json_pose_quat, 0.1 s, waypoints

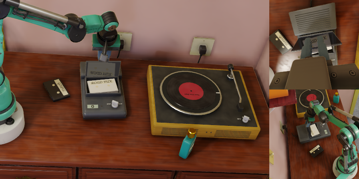R 338 -21 890, 17 30 -94, 87 -49 0, 12. Camera -224 -772 1658, 50 53 -69, 79 -60 11
{"arm": {"position": [0.338, -0.021, 0.890], "rotation": [0.088, -0.851, -0.495, -0.150], "gripper": 0.012}}

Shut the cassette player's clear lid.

{"arm": {"position": [0.323, -0.055, 0.879], "rotation": [0.096, -0.851, -0.491, -0.161]}}
